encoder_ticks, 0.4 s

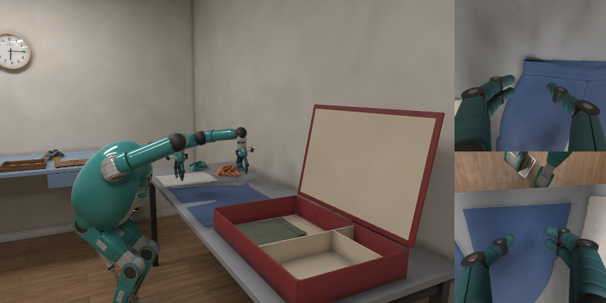R joints 145 24 -77 104 112 -85 -14, 311 126 104, -1 0 -100, -57 82 0, 49, tips 0 -35 146, 12 32 146, -12 32 146. L joints 124 68 -75 64 -86 97 -32, 656 325 109, 7 3 -100, 55 -84 1, 51, tips 0 35 146, 12 -33 147, -12 -33 147. Torso joints 304. Base. Camera 917 -1692 608, -17 97 -18, 98 18 0
3693,2319,1173,3231,3317,1079,1892,49,0,-35,146,12,32,146,-12,32,146,3455,2821,1190,2781,1075,3148,1684,51,0,35,146,12,-33,147,-12,-33,147,304,0,0,2048

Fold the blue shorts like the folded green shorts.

3703,2195,1142,3201,3284,1140,1971,38,0,-29,145,12,28,147,-12,28,147,3437,2732,1183,2626,1087,3151,1631,28,0,19,142,12,-20,145,-12,-20,145,303,0,0,2048
